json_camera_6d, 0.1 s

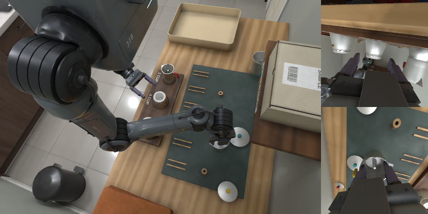R 250 141 835, 22 46 86, -97 20 14, 52. L -64 -91 1057, 77 62 -11, 63 -73 27, 84. Base. Camera 970, -13 -44 -89
{"right": {"position": [0.250, 0.141, 0.835], "rotation": [0.111, 0.865, -0.488, -0.969, 0.204, 0.140], "gripper": 0.052}, "left": {"position": [-0.064, -0.091, 1.057], "rotation": [-0.091, 0.277, 0.957, 0.627, -0.730, 0.271], "gripper": 0.084}, "base": [0.000, 0.000, 0.000]}

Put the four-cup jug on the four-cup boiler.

{"right": {"position": [0.219, 0.115, 0.840], "rotation": [0.539, 0.673, -0.506, -0.811, 0.578, -0.096], "gripper": 0.056}, "left": {"position": [-0.064, -0.091, 1.056], "rotation": [-0.090, 0.277, 0.956, 0.626, -0.731, 0.271], "gripper": 0.094}, "base": [0.000, 0.000, 0.000]}
